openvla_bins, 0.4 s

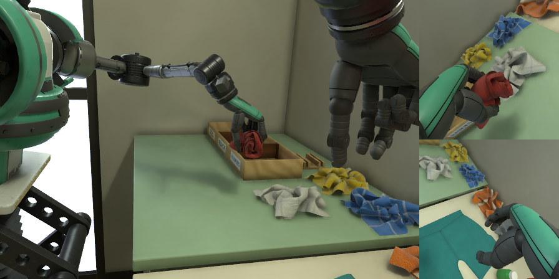R 160 10 367, -5 96 27, 78 -13 62, 49, tips 15 15 125, 23 79 126, 6 79 126, -10 40 66, -22 39 59. L 97 21 873, -4 97 26, -99 -1 -12, 21, tips 15 -29 125, 23 -64 125, 6 -65 125, -10 -41 65, -22 -39 59. Base. Camera 377, 4 -96 -26

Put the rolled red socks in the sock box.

128 128 128 128 128 128 131 128 128 128 128 128 128 128 128 128 128 128 128 128 128 128 128 128 128 128 128 128 52 128 128 128 128 128 128 128 128 128 128 128 128 128 128 128 133 128 128
